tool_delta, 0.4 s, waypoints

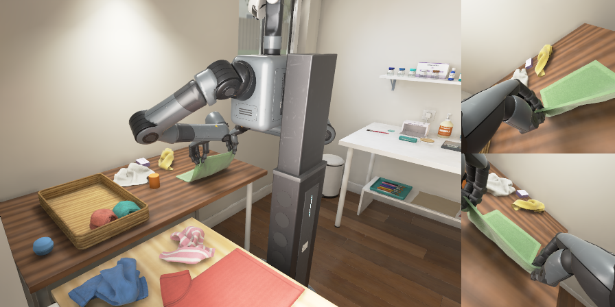R 16 516 1378, 6 100 -6, -76 8 64, 0, tips 15 35 125, 24 50 125, 6 52 125, -13 47 121. L -127 511 1237, 6 100 -3, 86 -7 -50, 0, tips 18 -43 122, 25 -58 125, 6 -55 123, -13 -52 121. Base. Camera 1378, 1 36 93, 100 -2 0

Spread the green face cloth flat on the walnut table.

R499533498510500500500t505525491i499487495m500493496r500500500 L506468499490500505500t500488495i499511496m500503499r500499500
